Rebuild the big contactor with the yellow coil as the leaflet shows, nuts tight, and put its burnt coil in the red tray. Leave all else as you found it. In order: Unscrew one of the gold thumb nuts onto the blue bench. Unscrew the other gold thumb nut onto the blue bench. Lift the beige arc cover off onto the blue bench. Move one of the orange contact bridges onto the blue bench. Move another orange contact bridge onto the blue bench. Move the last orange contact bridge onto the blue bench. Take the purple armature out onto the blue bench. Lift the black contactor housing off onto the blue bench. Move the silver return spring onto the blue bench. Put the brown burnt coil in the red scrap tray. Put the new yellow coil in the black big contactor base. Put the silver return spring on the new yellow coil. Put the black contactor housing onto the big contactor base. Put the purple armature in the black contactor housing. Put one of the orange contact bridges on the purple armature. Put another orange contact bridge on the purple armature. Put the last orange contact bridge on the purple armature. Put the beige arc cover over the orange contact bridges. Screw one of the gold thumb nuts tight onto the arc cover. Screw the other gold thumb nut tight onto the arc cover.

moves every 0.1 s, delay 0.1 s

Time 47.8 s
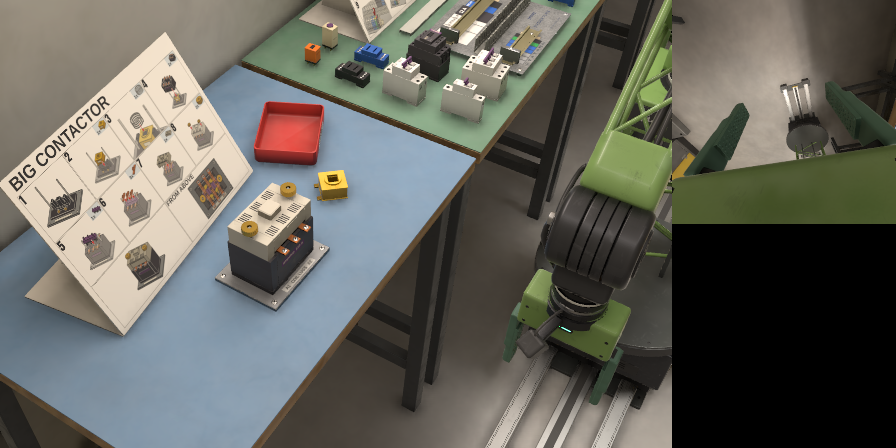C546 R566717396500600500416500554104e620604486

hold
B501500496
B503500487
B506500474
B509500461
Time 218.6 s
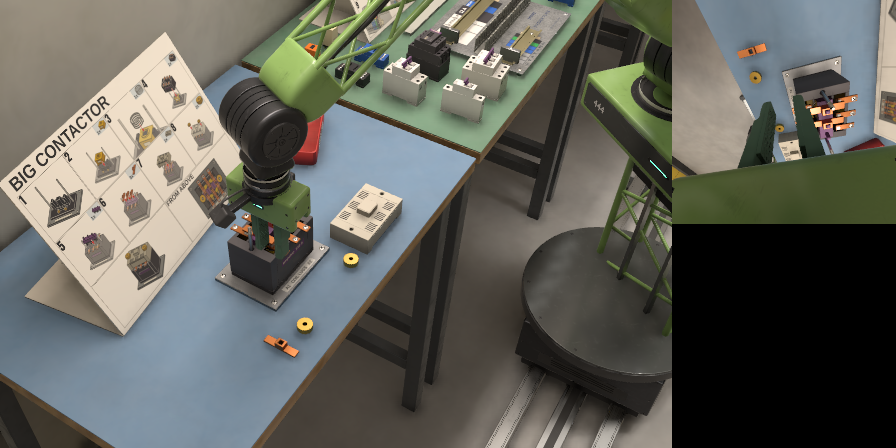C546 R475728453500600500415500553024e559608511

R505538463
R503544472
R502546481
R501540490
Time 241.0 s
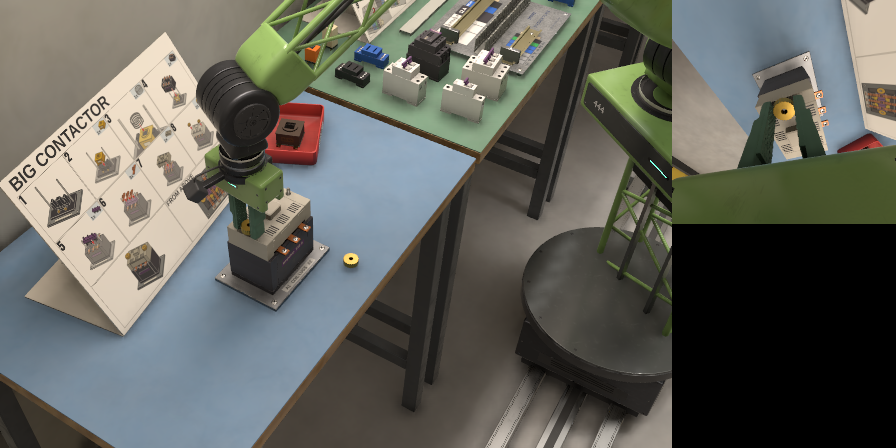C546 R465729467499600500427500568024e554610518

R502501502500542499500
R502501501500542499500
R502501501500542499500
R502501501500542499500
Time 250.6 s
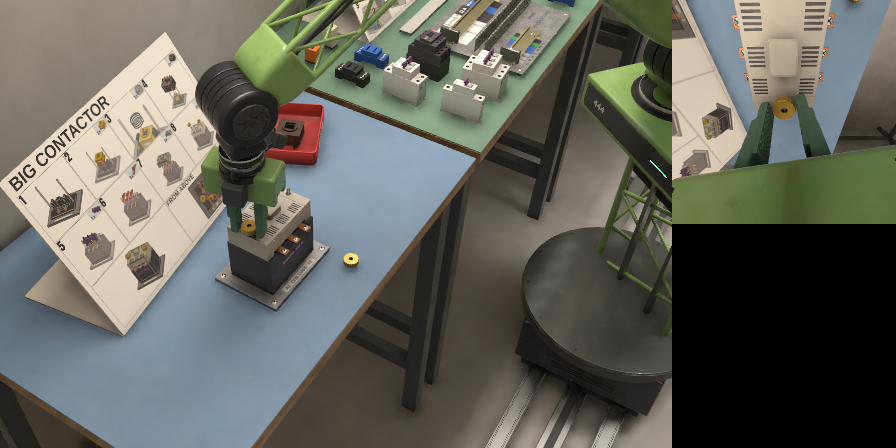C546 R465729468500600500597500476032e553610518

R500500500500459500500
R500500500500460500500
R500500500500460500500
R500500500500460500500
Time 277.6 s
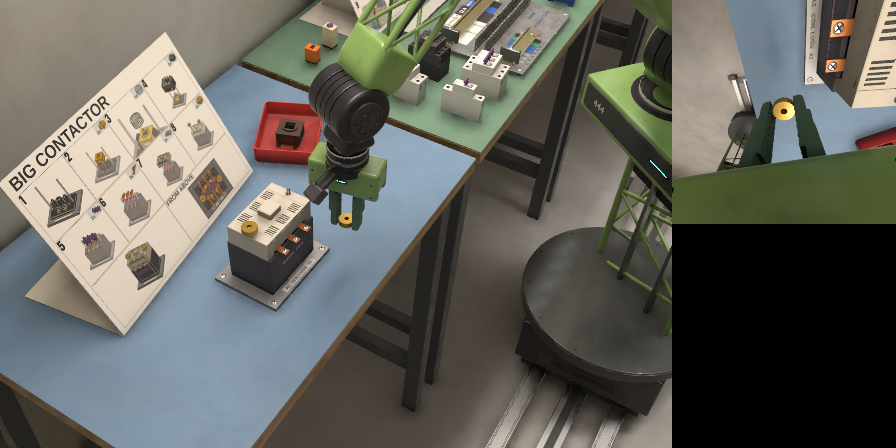C546 R502737481500600500405500530024e571592523

R492481504500460500500
R490482504500460500500
R488483504500460501500
R488484505500460501500
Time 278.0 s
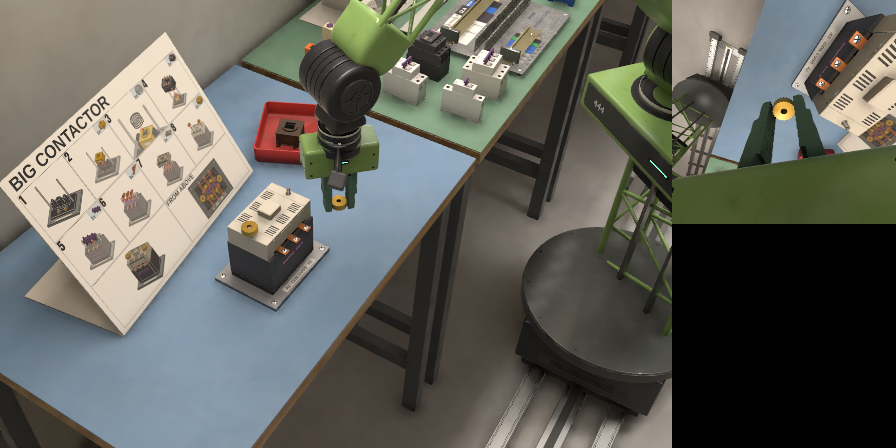C546 R499729482500600500404500471024e573589526

R486486505500461500500
R484488506500462500500
R482492507500462500500
R481494508500462500500
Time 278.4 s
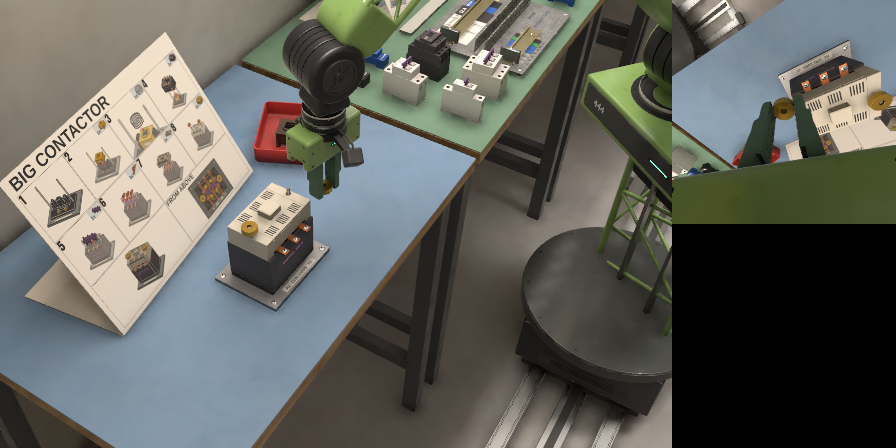C546 R493723484500600500436500423024e572588529

R479499508500462500500
R478503508500462500500
R480507508500467501500
R485509506500474501500
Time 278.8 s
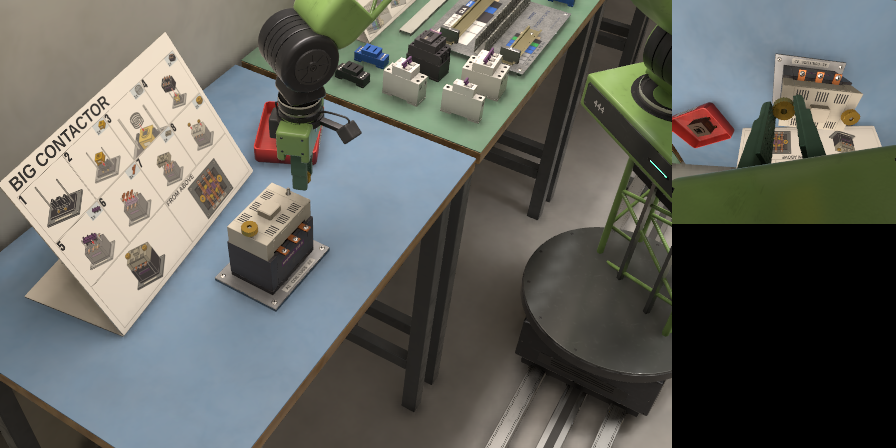C546 R484722488500600500488500401024e567591531

R491507503500482500500
R496506501500489500500
R498505501500494500500
hold
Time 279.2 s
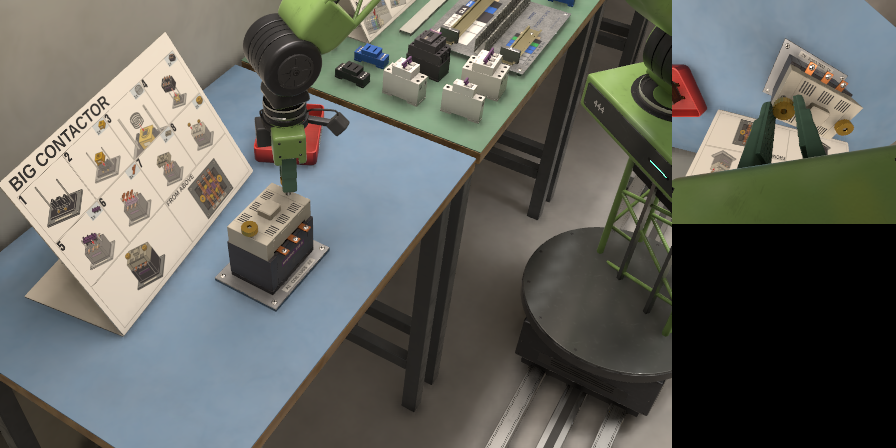C546 R479725490500600500517500402024e563594531

hold
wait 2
R500501500
R500502500
R500504500
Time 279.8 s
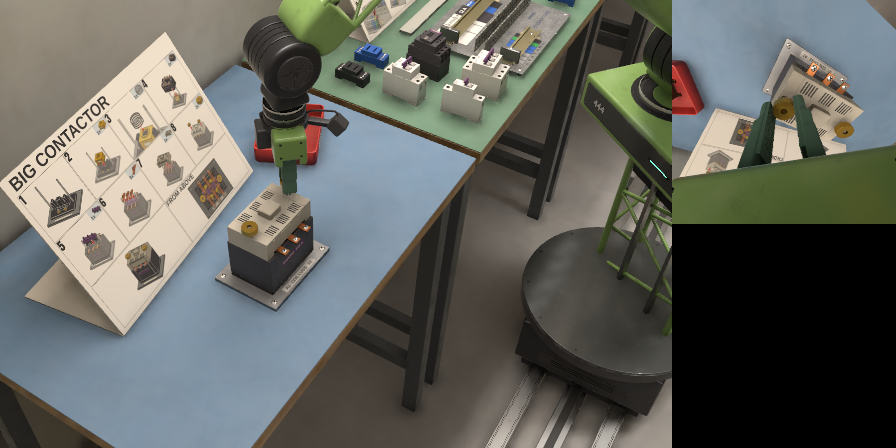C546 R479726490500600500519500402024e563595531

R500506500
R500507500
R500507500
hold
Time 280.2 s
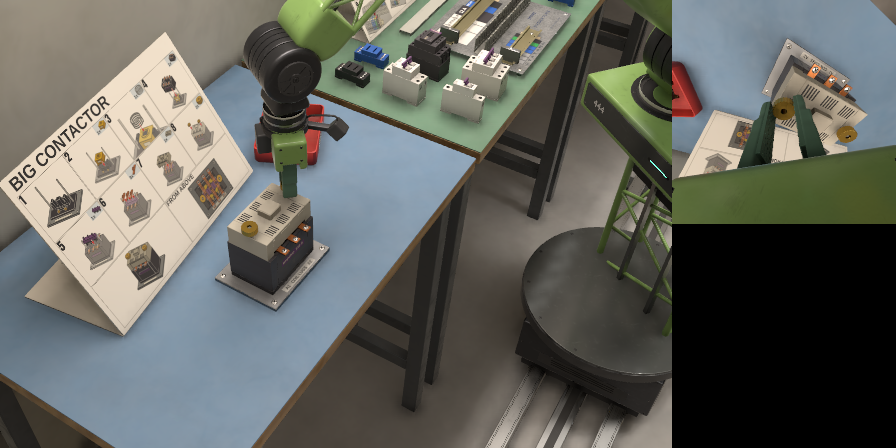C546 R479728490500600500519500402024e562596531

R500501500
hold
hold
R500501500500517500500
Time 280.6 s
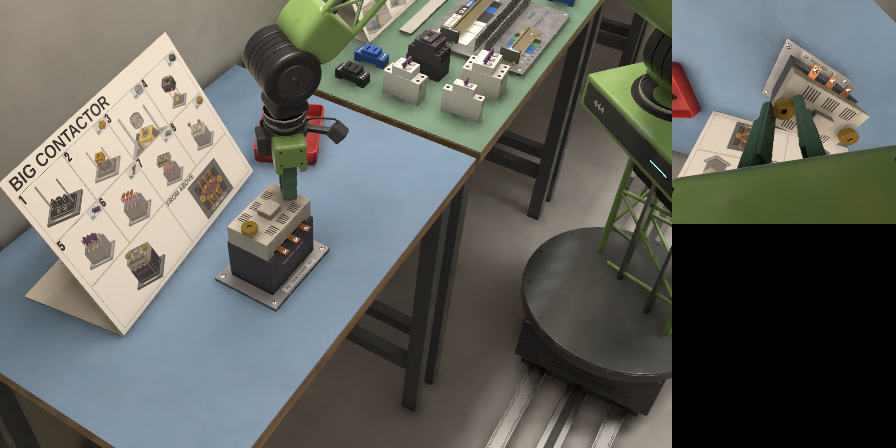C546 R479729490500600500519500402024e562596530

R500501500500534500500
R500501500500540500500
R500501500500541500500
R500501500500541500500
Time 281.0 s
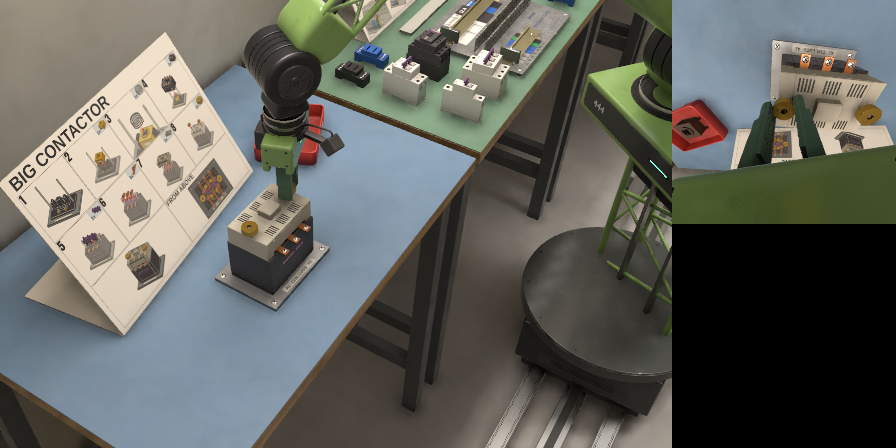C546 R479729490500600500473500404024e562596530

R500501500500541500500
R500501500500541500500
R500501500500541500500
R500501500500541500500
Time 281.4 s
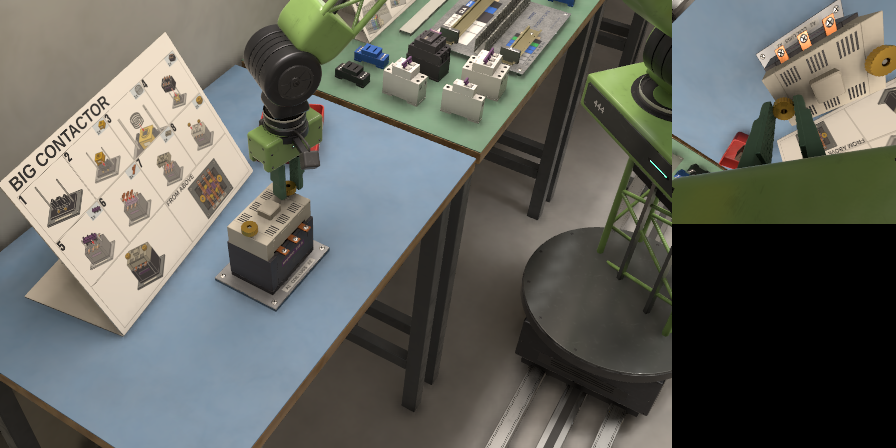C546 R479729490500600500423500437024e562596530

R500501500500541500500
R500501500500541500500
R500501500500541500500
R500501500500541500500
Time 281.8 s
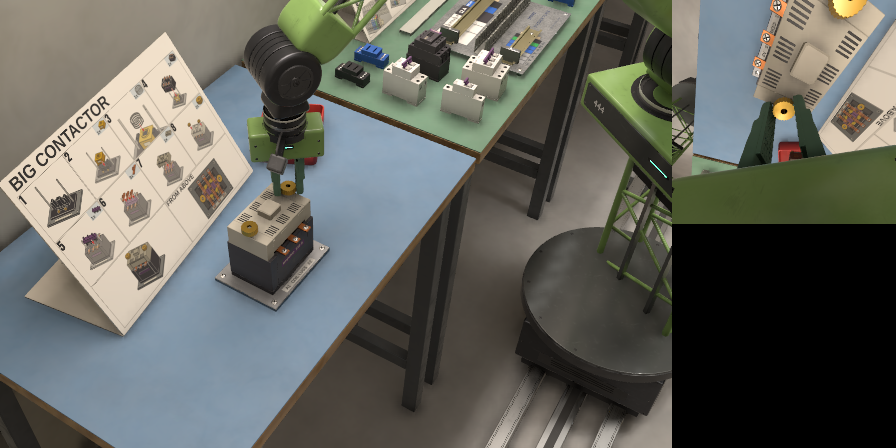C546 R479729490500600500400500493024e562596530

R500501500500541500500
R500501500500541500500
R500501500500540500500
R500501500500540500500
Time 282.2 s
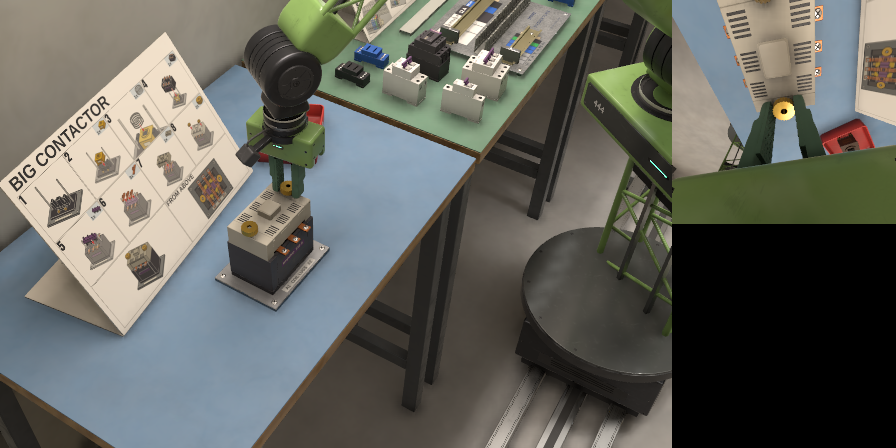C546 R479729490500600500414500551024e562596530

R500501500500541500500
R500501500500541500500
R500501500500541500500
R500501500500541500500
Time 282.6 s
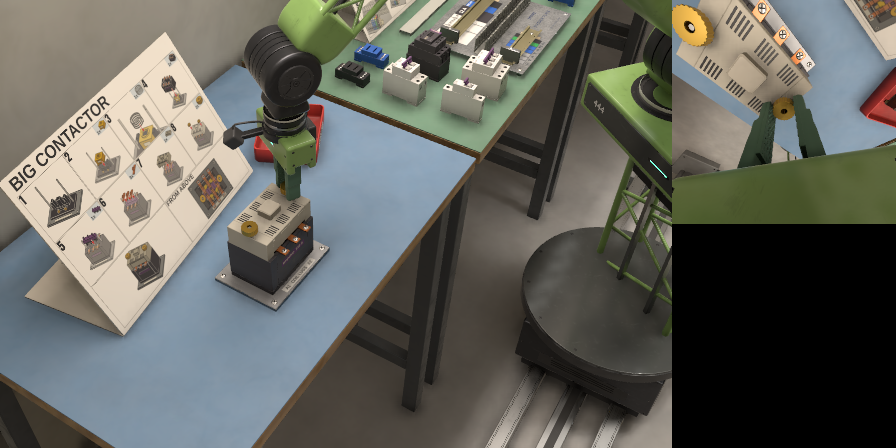C546 R479729490500600500459500591024e562596530

R500501500500541500500
R500501500500540500500
R500501500500540500500
R500501500500541500500
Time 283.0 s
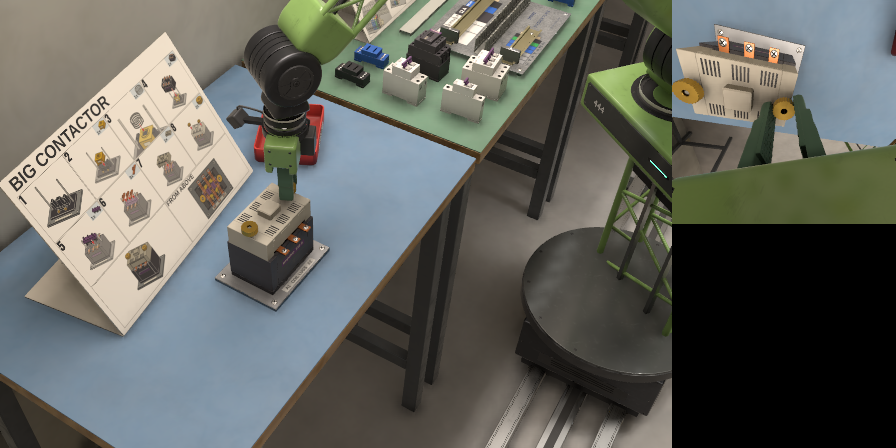C546 R479729490500600500518500598024e562596530

R500501500500541500500
R500501500500541500500
R500501500500541500500
R500501500500541500500
